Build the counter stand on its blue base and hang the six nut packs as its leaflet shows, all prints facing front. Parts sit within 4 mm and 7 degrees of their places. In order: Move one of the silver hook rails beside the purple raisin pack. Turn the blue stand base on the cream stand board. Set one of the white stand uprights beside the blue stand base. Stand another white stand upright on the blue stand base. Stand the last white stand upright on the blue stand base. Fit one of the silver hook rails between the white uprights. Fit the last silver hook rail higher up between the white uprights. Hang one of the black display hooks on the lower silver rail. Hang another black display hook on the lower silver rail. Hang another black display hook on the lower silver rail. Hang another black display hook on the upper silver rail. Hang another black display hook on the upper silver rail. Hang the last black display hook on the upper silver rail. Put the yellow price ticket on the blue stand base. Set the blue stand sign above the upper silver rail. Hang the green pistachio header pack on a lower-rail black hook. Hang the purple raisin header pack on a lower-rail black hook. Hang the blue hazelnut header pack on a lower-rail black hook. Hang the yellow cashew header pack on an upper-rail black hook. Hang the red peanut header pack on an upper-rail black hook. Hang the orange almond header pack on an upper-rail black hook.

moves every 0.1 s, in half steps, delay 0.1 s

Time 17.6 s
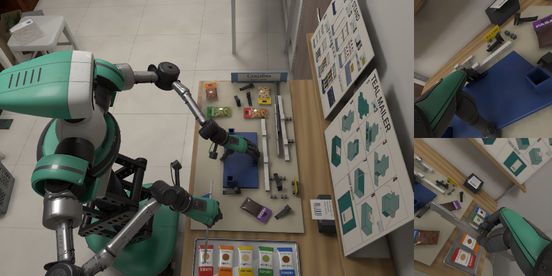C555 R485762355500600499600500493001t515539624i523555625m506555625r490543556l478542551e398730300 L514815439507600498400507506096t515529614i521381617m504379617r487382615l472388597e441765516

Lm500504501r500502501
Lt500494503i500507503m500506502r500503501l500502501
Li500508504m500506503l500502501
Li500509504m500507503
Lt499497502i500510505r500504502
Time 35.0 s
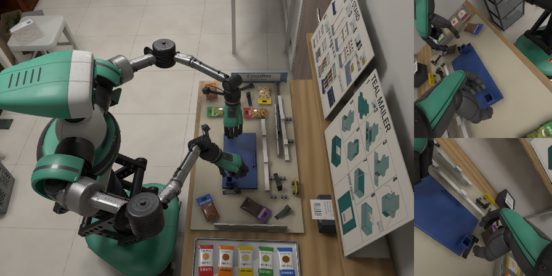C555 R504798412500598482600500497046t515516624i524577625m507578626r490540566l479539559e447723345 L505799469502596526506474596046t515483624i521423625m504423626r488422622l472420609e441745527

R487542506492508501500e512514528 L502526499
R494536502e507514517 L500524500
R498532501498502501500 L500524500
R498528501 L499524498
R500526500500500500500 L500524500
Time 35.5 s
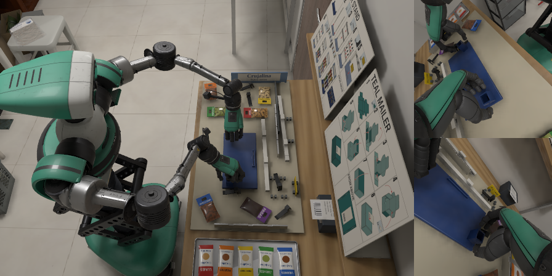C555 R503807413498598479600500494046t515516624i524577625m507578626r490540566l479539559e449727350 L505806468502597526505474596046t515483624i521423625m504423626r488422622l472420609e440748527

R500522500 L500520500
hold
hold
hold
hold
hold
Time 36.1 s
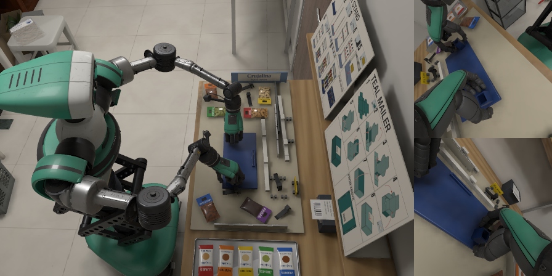C555 R503810413499598479600500494045t515517624i524577625m507577626r490540566l479539559e449729350 L505808468502597526505474596045t515483624i521423625m504424626r488423622l472420609e440749527

Rt500503500i500498500m500497500 Lt500498500i500502500m500503500r500503500l500502500
Rt500505500i500495500m500494500 Lt500495500i500505500m500505500r500505500l500505500
Rt500505500i500495500 Lm500505500r500505500
Rt500505500i500495500m500494500 Lt500496500i500504500m500505500r500505500l500505500
Rt500504500i500495500m500494500 Lt500497500i500504500m500506500r500506500l500505500
Rt500504500i500495500m500494500 Lt500497500i500504500m500505500r500506500l500505500
Rt500504500i500495500m500494500 Lt500497500i500504500m500506500r500506500l500505500
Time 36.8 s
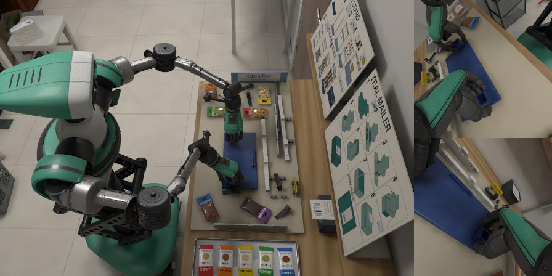C555 R503810413499598479600500494031t515523625i524570625m507568626r490540566l479539559e449729350 L505808468502597526505474596032t515478624i521430625m504432626r488431622l472428609e440749527

Rt500505500i500495500m500494500 Lt500496500i500504500m500506500r500506500l500505500
Rt500505500i500495500m500499499 Lt500496500i500504500m500501499r500506500l500505500
R498500501t500505500i500499500 Lt500496500i500504500r500506500l500505500
Rt500506499i500497499m499494498 Lt499500500i500499500m500502499r500503500l500505500
Rt502517495i499491497m499488496r500500498l500500498 Lt500490498i500505499m500506499
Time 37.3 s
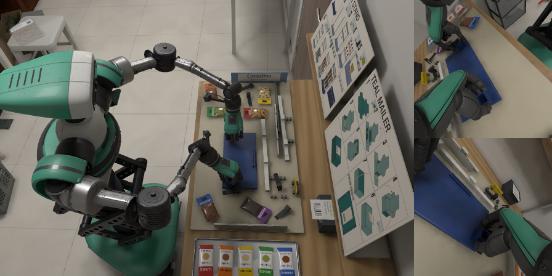C555 R503810413499598479600500494023t515528625i524566626m507566626r490540566l479539559e449729350 L505808468502597526506474596026t515474625i521434626m504433625r488440622l472436609e440749527

Rt503528489i498484495m499482493r500500497 Lt502478493i499512497m500509498
Rt503531487i497483494m499481492l501500497 Lt503469488i499517494m500511496
Rt503531487i497483494m499481492r500500497 Lm500511496
Rr500500497l501501498 Lt503469488i499517494m501513496r500502500l500502500
Rt504531487l500500498
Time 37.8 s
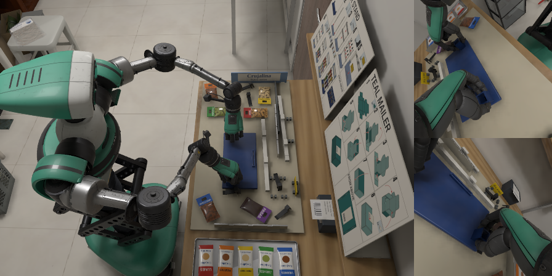C555 R503810413499598479600500494020t515529624i523564625m507564626r490540561l479540555e449729350 L505808468502597525506475597022t515472624i520435625m504435626r488441622l472439609e440749527

Rr500500497l500500498
hold
Rr500501497l500501498 L498500501
L496500502500498500500
R496498502500498500500 L494500501
R494498502500496500500r500501499l500501498 L488500503501496502500
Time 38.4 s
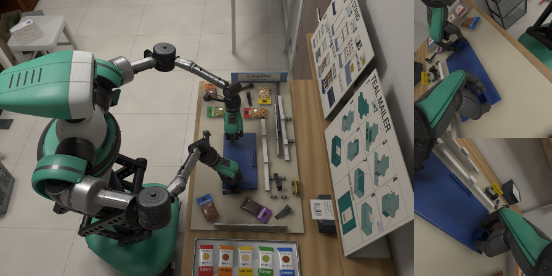C555 R503810413499598479600500495020t515530624i523564625m507564626r490541557l479540552e449729350 L505808468502597525505475597022t514472624i520435625m504435626r488442622l472440609e440749527

R492500506500494500500 L480500504503494501500
R488498507500492500500 L472500506503492501500e485490520
R486498508500490500500r499501499 L465500509501492502500t507470488
R485498511501488502500 L454500509501488502500t509469488m500513495
R484498513501486502500 L446500511502486504500
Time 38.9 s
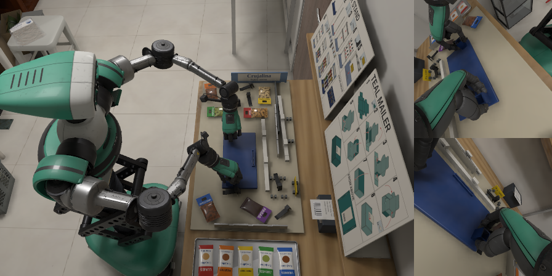C555 R502810413500598479600500502020t516530624i523565625m506564626r490542556l478541551e449728349 L502808469501597525496476597021t508470623i520436625m504433627r486441622l472440609e436748532

R483498516502482499500 L439500509502484504500
R486498517502476499500 L432502504502480506500
R491498519502472499500e497492493 L426504500502476506500t509472488i500503499m502521493r503508498l500502500
R495498519502470499500t503532487m499484493r500501499 L422504497501474506500
R501498522502468499500 L421506493501472508500
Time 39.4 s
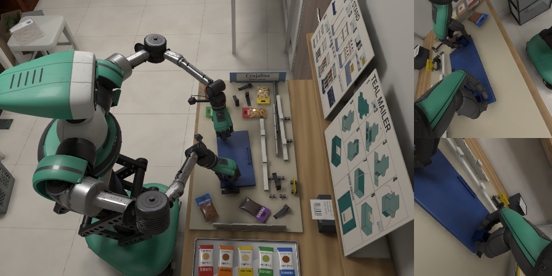C555 R501810415504598480597500522020t514526624i522562625m506561625r490542556l478541551e447727346 L490808471497597524476476594011t510466623i520452619m503428628r484435624l472442609e427746540

R505498522502466499500i499486495m500487494 L431504491501470506500
R512498523502466499500 L436504489501468506500
R520498522502466499500t508537486i499490497m500491496 L439504485501468506500
R527496521501466497500t508539486i499493497m499489494 L442506482501468506500
R529496522503466497500m499491495e502494506 L447506479501468506500
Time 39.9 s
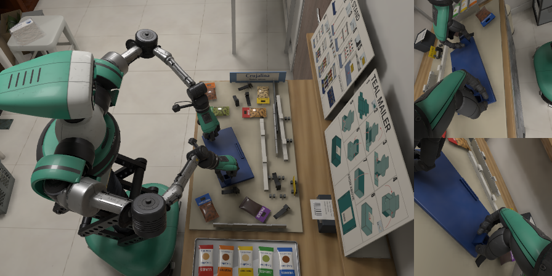C555 R503810419510598482585501553019t510520625i522552622m506555623r490543556l478541551e447727344 L475808468489597521447476582011t509466623i520453619m503427628r484435624l472442609e420744545

R532498523503466497500 L454504474501468506500
R535498524501466497500 L457504471501466506500
R537498525501466497500 L461504467500466504500
R539498524504466498500 L469504463500468504500e517506488
R540498526504464498500 L474504459498468505500e525508483
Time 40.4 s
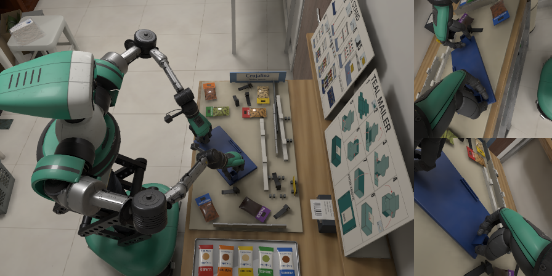C555 R509810424514598485565502576019t510518625i522551621m506553622r490543556l478541551e448725347 L469808462483597517425476562011t508466623i520453619m503427628r484435624l472442609e420745545

R541498528505464496500 L476504456498468505500
R537498530505466496500 L481504456498468505500
R537498534506466498500 L484504453498468505500
R535498535504466498500 L486504452498468505500
R532498538506466498500 L488504453498470505500
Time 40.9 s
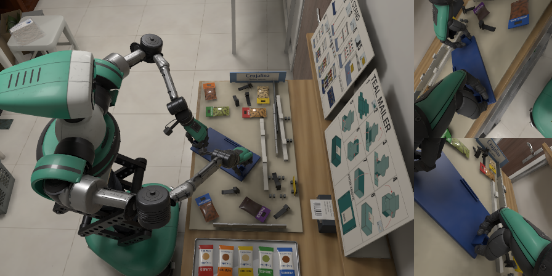C555 R517810429518598490539502592019t511518625i522551621m506553622r490543556l478541551e449731352 L467808453479597511410476536011t508467623i520453619m503428628r484435624l472442609e427750539

R528498540506466498500 L490504452498470505500
R525498542506466498500 L492504451496468506500
R520498541506468498500 L495504454495472504500
R517498539504470498500 L497504458497476503500
R511498536504476498500 L497504462497480503500
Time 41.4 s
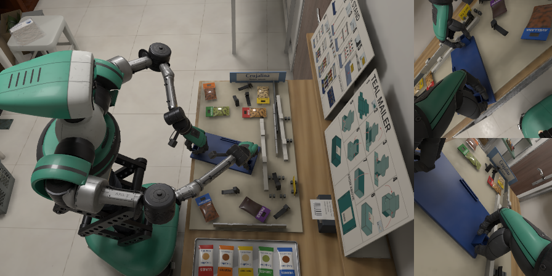C555 R523810436520598496513502599019t511518625i522551621m506553622r490543556l478541551e451742361 L467808445476597504403476510011t508467623i520453619m503428628r484435624l472442609e435755531

R507500532506482499500 L496504467495486504500
R505498526 L495504474495492504500
hold
R500500520
hold
hold
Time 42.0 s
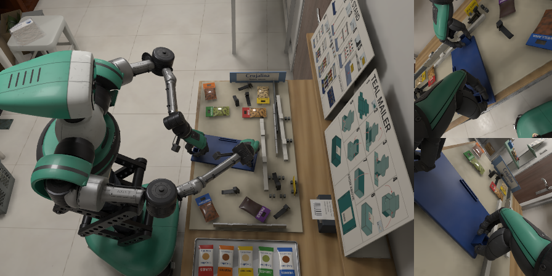C555 R523810437520598497508501600019t511518625i522551621m506553622r490543556l478541551e451744364 L468808443476597503403476505011t508467623i520453619m503428628r484435624l472442609e437756528

R500496520 L495502483
R500494520 L495498483
R500492520 L495496483
R499488518 L495494483
L494492485
R496488517
R496488517502498499500
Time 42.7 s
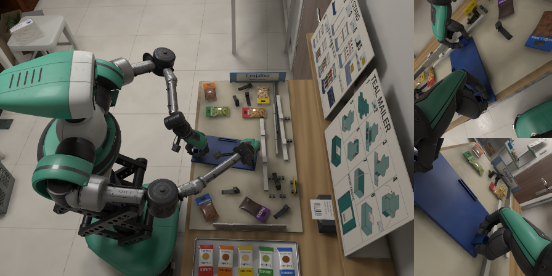C555 R524809437520598498507500600019t510520625i522553622m506555623r490543556l478541551e451744364 L468807442475597502403475505011t510466623i520453619m504427628r485435624l472442609e437756527

R496488515
Ri499495498m499490494
hold
Rt507531491i499495498m499490495 Lt504479492i500501500m500516495r502507498
R495492504t503512498i500498499m500496498 L499496498t501492497m500507498r501502499
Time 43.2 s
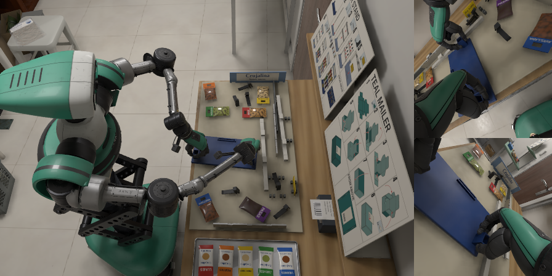C555 R524809438520598499506500600018t510522625i523554622m506558624r490543556l478541551e451744365 L468807441475597502403475506011t512466623i520452620m504427628r485436624l472442609e437756527

R497496493t500499500i500500499m500499500e500492496 L505498502t499501500i500499500m501500500r500499500e506492499
R499498487500500500500t500498500i500501500m500500499 L508498503500498500500t499501500m500499500r500498500l500498500
R502502488t500496500i500503500m500499499 L508500503t500501500i500497501m500498500r500497500l500497500
R502504490t500496500i500503501m500499499 L508500503t500501500i500496501m500497500r500496500l500497500
R501500493t501495500i500506501m500503499r500499501l500500501 L508498503t501505499i500490502m500496499r501495499l500494500
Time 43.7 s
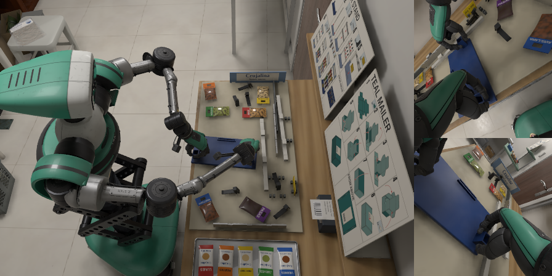C555 R524809437520598499506499600025t510520625i523556622m506563625r490543556l478541551e451743364 L468807442475597502403475506016t511470624i520453619m504425628r485434624l472439609e438755527

R502482495498500501500t503495499i501517502m500511499r500498504l500499503 L505480502t502512500i500481505m500494498r501491498l500487500
R500462496498502501500t504494499i501525502m500518499l501497504 L503460503500500500500t504517500i500471506m500494498r502487498l498483500
R492448492501508502500t503497500i500525501m500515500r500499507l501498505 L509450507499506498500t503512501i500468504m500498498r502489498l500487500
R479452487499516503500t502499500i500509501m500506501r500499505 L519452514499514498500t502505501i500476501m500501499r501495499l501491500
R468464477500526504500t501501500i500498500r500500504 L532466523497524499500i500496500r501500500
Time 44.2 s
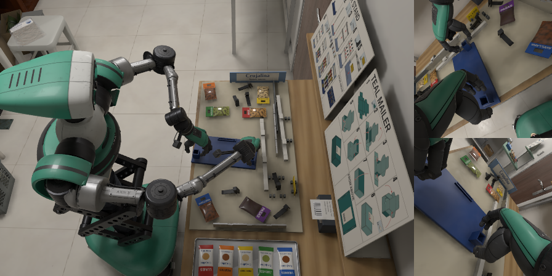C555 R522800435519598497512500599054t514514624i523584625m506580624r490541563l479539556e451737358 L471798443476597502404476511054t515486624i520415625m504420626r487419621l472421609e438751529

R460478469501534506500i500494501m500498501r500500502l500500502e485446437 L541480530495534498500i501506500m500502500
R455486467501536508500r500500502 L543488534494536496500t500499500
R453488468501536508500l500500502 L546490535494536496500i500504500r500501500
R453490468501538508500 L546490535494536496500
R456488469501538508500r500500501 L545490533496536495500
